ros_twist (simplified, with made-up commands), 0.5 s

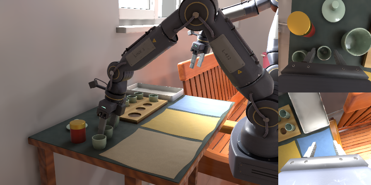R 437 -308 183, 25 -6 -97, -25 -97 -1, 58. L 561 304 31, 27 2 -96, 6 -100 0, 62. Base. Camera 31 1024 411, 47 -84 -27, -87 -49 0

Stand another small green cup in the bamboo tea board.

right_twist: {linear: {x: 0.000, y: 0.000, z: 0.000}, angular: {x: 0.00, y: 0.00, z: 0.00}}
right_gripper: {position: 0.058}
left_twist: {linear: {x: -0.001, y: 0.000, z: -0.001}, angular: {x: 0.00, y: 0.00, z: 0.00}}
left_gripper: {position: 0.052}
cmd_vel: {linear: {x: 0.000, y: 0.000}, angular: {z: 0.000}}
